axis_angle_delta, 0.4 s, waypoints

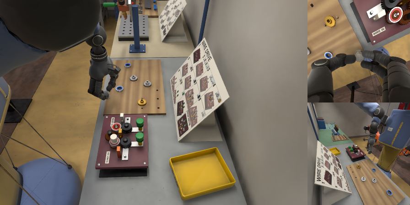R 587 -34 126, -1 0 -100, -72 -70 1, 13, tips 0 -18 159, 15 17 161, -15 16 160. Base. Camera 590 -725 730, 21 67 -71, 96 -29 1

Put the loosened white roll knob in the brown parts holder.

position: -0.1 1.7 -5.8; rotation: 0.00 -0.01 -1.00 37.8; gripper: 0.0; thumb: 0.0 0.8 -0.4; index: 0.0 -0.8 -0.4; middle: 0.0 -0.9 -0.5
base: 0.0 0.0 0.0
